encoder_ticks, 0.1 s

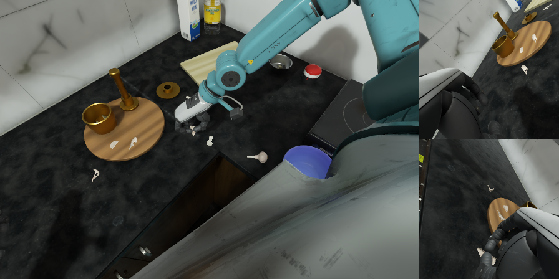R joints 112 49 -148 112 -86 8 168, 417 -210 81, -1 -1 -100, 48 88 -1, 0, tips 18 36 106, 20 52 108, 6 44 68. L joints 45 80 -71 133 25 -37 53, 395 257 121, 16 -7 -98, -88 43 -18, 18, tips 17 -24 106, 17 -70 108, 6 -44 74. Torso joints 360. Base. Head -37 57. Camera 106 -42 582, 43 -32 -84, -60 -80 0
3327,2602,362,3317,1073,2140,3965,0,18,36,106,20,52,108,6,44,68,2561,2962,1237,3565,2334,1631,2646,18,17,-24,106,17,-70,108,6,-44,74,360,0,0,2048,1628,2700

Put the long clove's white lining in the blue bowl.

3236,2709,492,3364,947,2234,4018,0,18,38,105,20,50,107,6,44,68,2562,2962,1237,3565,2335,1630,2645,18,17,-24,107,17,-69,107,6,-44,73,360,0,0,2048,1628,2700
